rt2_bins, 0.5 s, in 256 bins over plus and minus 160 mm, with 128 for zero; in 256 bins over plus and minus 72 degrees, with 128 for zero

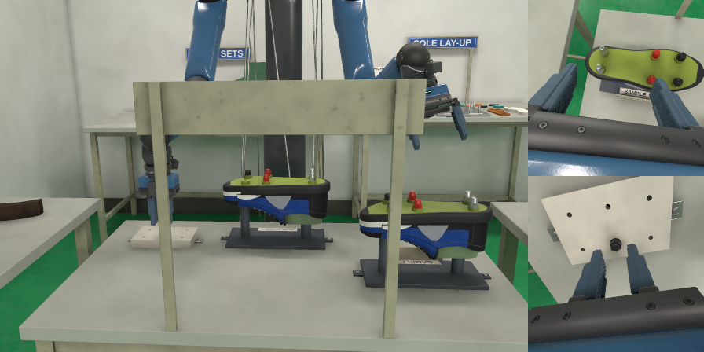R 577 -271 851, 0 0 -100, -3 100 0, 30. L 639 408 1085, 61 21 -77, 6 -97 -21, 94. Base. Camera 1803 151 1304, -96 -12 -26, -12 99 -2

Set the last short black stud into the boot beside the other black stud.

0 127 127 105 128 128 128 174 128 128 128 128 128 128 0 128 128 128
